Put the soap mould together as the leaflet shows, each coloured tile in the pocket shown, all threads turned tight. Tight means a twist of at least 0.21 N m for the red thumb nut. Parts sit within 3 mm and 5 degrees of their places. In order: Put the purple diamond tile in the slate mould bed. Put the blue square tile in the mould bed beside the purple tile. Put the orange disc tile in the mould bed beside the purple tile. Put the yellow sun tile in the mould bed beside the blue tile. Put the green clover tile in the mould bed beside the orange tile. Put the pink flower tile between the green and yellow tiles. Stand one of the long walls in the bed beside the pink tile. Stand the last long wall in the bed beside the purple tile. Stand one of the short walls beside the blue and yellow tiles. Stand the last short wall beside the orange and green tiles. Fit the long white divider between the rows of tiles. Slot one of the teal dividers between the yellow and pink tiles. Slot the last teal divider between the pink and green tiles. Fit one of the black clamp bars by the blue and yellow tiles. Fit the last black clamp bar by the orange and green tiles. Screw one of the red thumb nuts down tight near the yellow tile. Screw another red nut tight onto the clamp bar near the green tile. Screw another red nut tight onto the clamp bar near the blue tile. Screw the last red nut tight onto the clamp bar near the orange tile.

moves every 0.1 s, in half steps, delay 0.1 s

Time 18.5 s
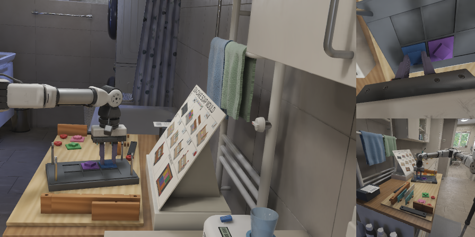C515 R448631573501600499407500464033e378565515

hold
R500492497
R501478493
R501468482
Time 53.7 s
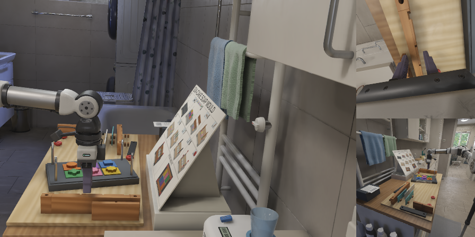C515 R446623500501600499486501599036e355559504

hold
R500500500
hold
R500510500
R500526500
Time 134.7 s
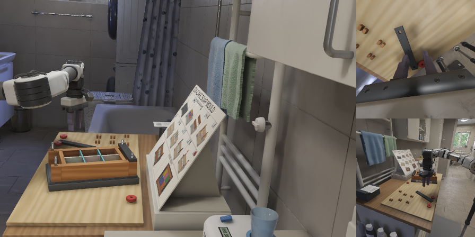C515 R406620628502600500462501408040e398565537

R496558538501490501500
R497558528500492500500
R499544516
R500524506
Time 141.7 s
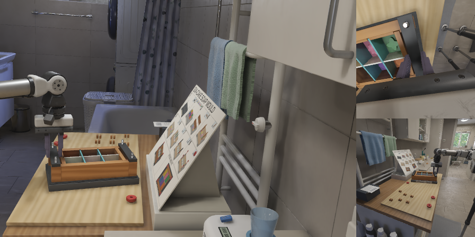C515 R409619550501600499407501464025e334567498

hold
R500498500
R501482499
R506466497500498500500
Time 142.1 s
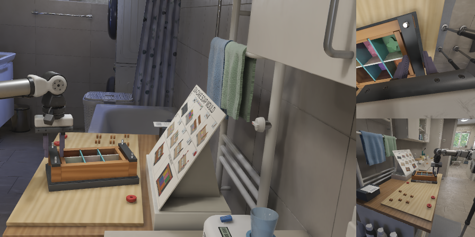C515 R409619550501600500407501464034e334567498

R515460493500496500500
R525464488500494500511
R535472484500490500500
R544482481500486500500
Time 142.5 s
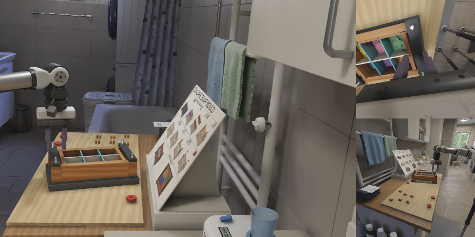C515 R412612548501600500408501462034e336564498

R553490477500484500500
R561496472500484500500
R570504468500480500500
R577512467500478500500
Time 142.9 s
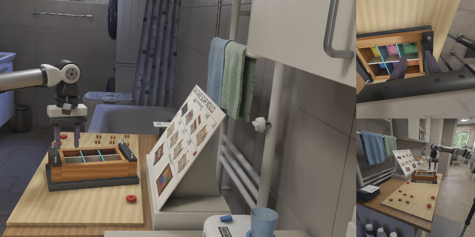C515 R423609543501600500412500452045e343563500

R577518467499478499500
R570520468499480499500
R555516475499484499500
R542512483499488499500
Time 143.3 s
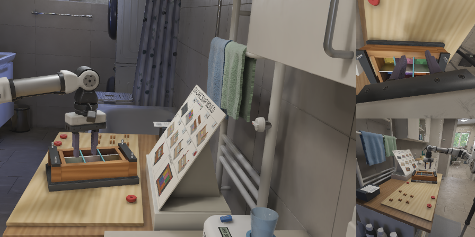C515 R438612536500600500421500439045e354566503

R545514480500488497500
R559520474501484499500
R576530465500480500500
R587536462499476499500
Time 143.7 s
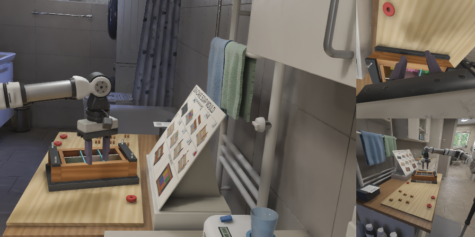C515 R448615532501600500427500431045e361568505

R589540461499474499500
R583542464499476499500
R572544469499480499500
R556544477499484499500
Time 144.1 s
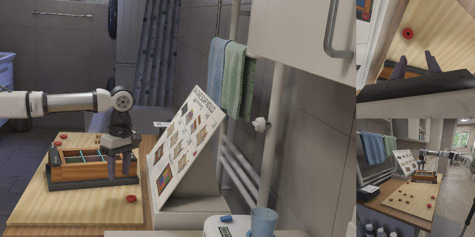C515 R466623524500600500440500420045e376571513

R535540484499490499500
R520532491
R508520497500498497500
hold
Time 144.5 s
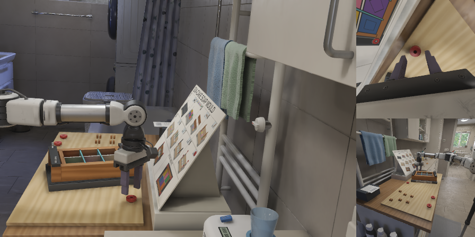C515 R474631520500600499447499415045e383575518

hold
hold
R499510499
R499522499
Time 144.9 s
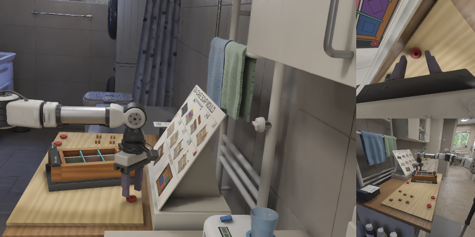C515 R474632520501600499447500415045e383576518

R499528499
R500524500
R500514500
hold
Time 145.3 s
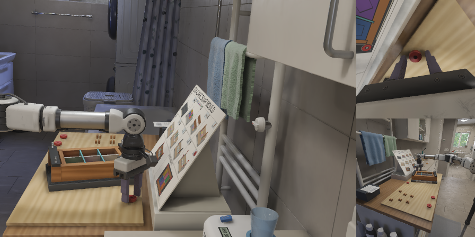C515 R474637520501600499447500415045e382578518

hold
R500500500500500500460
R500500500500500500460
R500500500500500500460
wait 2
R500500500500500500470
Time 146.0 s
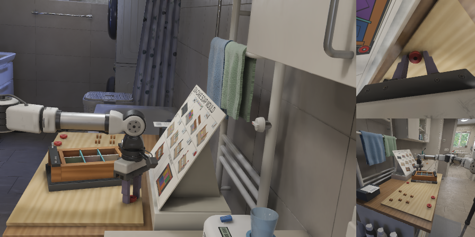C515 R474637520501600499447500415030e383578518

hold
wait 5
R499484501
R500466503
R499450510500494500500
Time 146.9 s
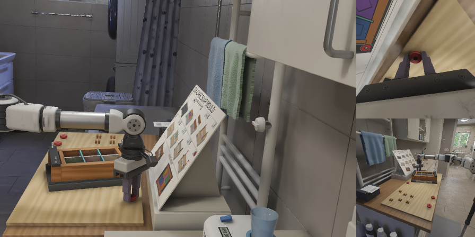C515 R474635520501600499447500415029e382578518

R497442520499488501500
R496438533499482501500
R495438545501476501500
R494440555501470501500
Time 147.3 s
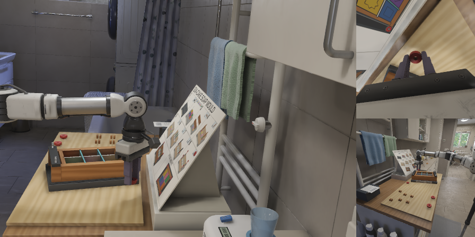C515 R474623525501600499456499410029e383572518

R494444558500466500500
R493458550500470500500
R495470540500478500500
R495474537500480500500
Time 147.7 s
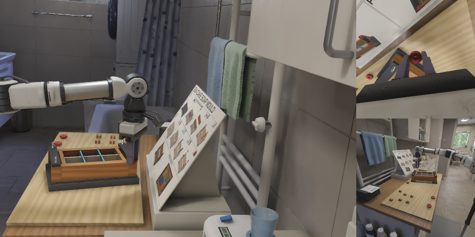C515 R472613536501600499476499403029e383566519

R495474542500476500500
R495472554501470501500
R494472564501466501500
R494484558500468500500
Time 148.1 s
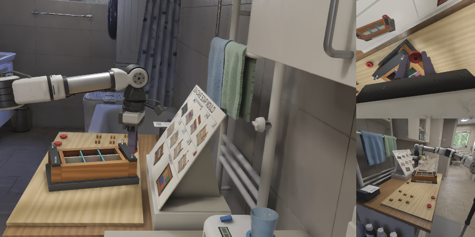C515 R471608546501600500495500400029e384564521

R493500544500474500500
R496516527500484500500
R499524516500492500500
R500520506
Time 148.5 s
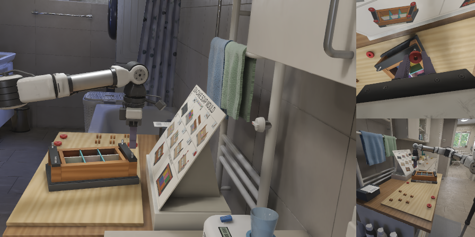C515 R470608554501600499511499401029e386563522

hold
hold
hold
R500506500
R500512500
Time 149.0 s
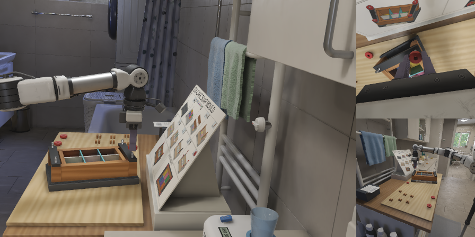C515 R470610555501600499511499401029e386565522

R499516499
R499514499
R500514500
R500514500
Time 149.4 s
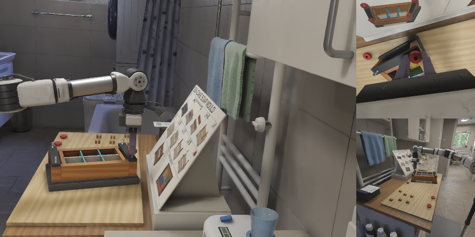C515 R470613555501600499511499401029e386566522

R500512500
R500510500
hold
hold
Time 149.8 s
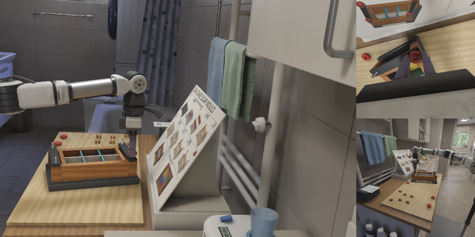C515 R470615555501600500511499401029e386567521

R501506499500548500500
R501506499500596500500
R501506499500620500500e500500500
R501506499500622500500
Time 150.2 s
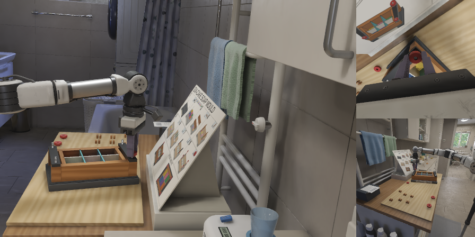C515 R470615555501600499469500405029e386567521

R501506499500624500500
R501506499500624500500
R501506499501624501500
R500506497501624501500
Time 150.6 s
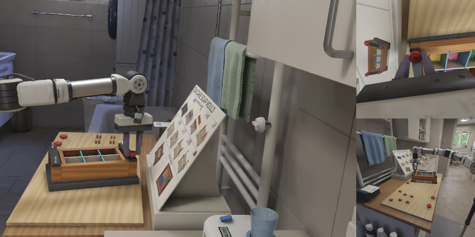C515 R470615555501600499407501463029e385566522

R500506497500624500500e499498499
R500506497499622501500
R499506499500622503500
R499506499500624500500
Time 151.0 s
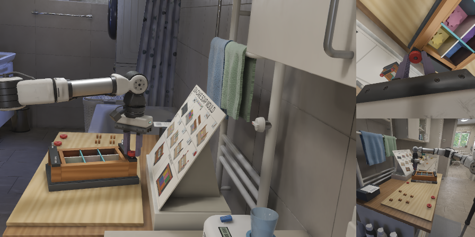C515 R470615555501600499412501547029e385564522

R499506499501624501500
R499506499500624503500
R499506499500624503500
R499506499501622501500e500498500
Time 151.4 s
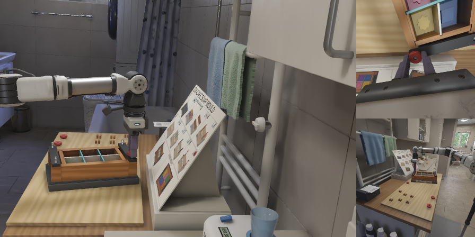C515 R470615555501600499480501598029e385562522

R499506499501622501500
R499506499501624501500
R499506499501624501500
R500506500501622501500
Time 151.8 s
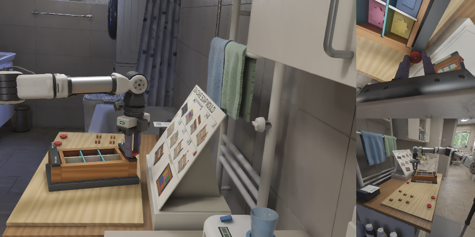C515 R470615555501600499562500578029e385560522

R500506500501622501500
R500506500501624501500
R500506500500624500500
R500506500500624500500e497492500
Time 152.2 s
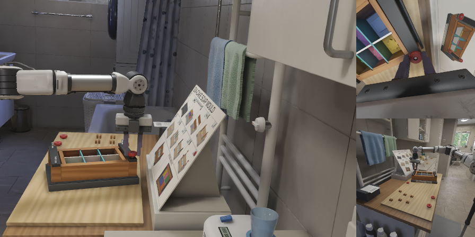C515 R470615555501600499600499503029e385557523

R500506500501622501500
R500506500501614501510
R500506500501574501508
R500506500501532501500
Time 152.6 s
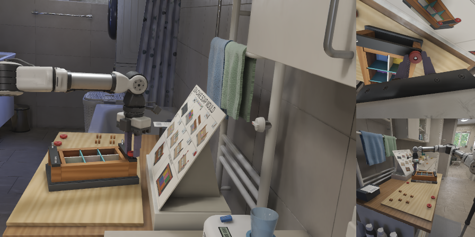C515 R470615555501600499570499429029e384555523

hold
R500498500500500500500
hold
hold
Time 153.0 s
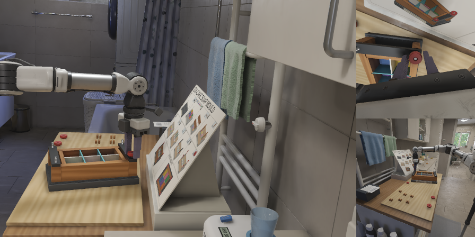C515 R470616554501600500566499425037e384555523

hold
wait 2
R500500500500452500500
R500500500500404500500
R500500500500380500500
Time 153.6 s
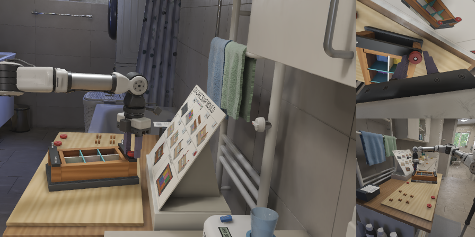C515 R470616555501600500581499441037e384555523

R500500500499378499500
R500500500499378499500
R500500500500378500500
R500500500500378500500
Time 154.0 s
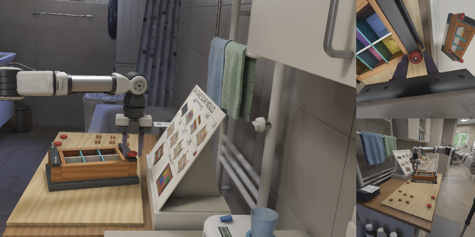C515 R470616555501600499597499524037e385558523

R500500500500378500500
R500500500500380500500
R500500500500380500500
R500500500501378499500
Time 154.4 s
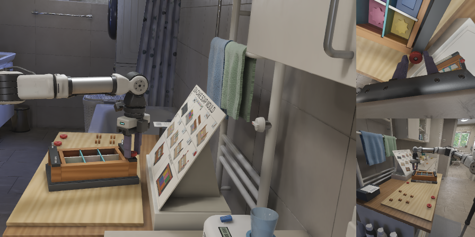C515 R470615555500600499544500590037e385560522

R500500500501378499500
R500500500500378500500
R500500500499378499500
R500500500500378500500
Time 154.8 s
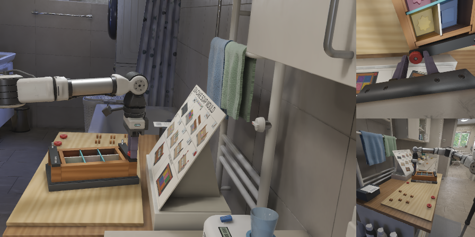C515 R470615555501600499459501591037e385563522

R500500500500378500500
R500500500500378500500
R500500500500380500500
R500500500500380500500
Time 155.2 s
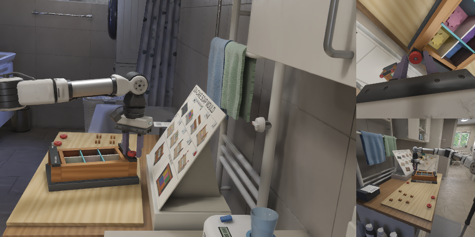C515 R470615555501600499404501527037e385565522

R500500500500378500500
R500500500500378500500
R500500500500378500500
R500500500500378500500
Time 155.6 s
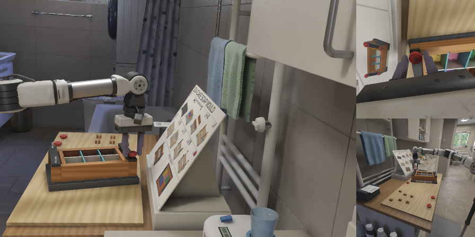C515 R470615555501600499417500444037e386566522

R500500500500378500500
R500498500500378500500
R500498500500386500463
R500500500500428500500
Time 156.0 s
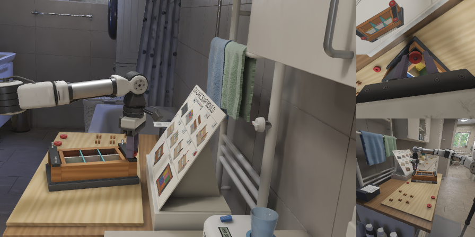C515 R470615554501600499490499401037e386567521

R500500500500472500500
R500500500
hold
hold
R500500500500548500500
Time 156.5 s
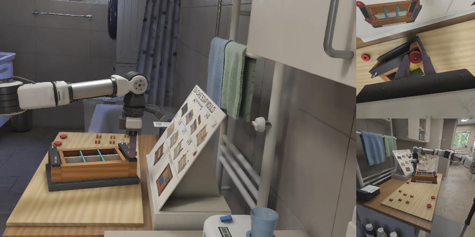C515 R470615555501600499512499401029e386568522

R500500500500598500500
R500500500500620500500
R500500500500620500500
R500500500500622500500e500500500
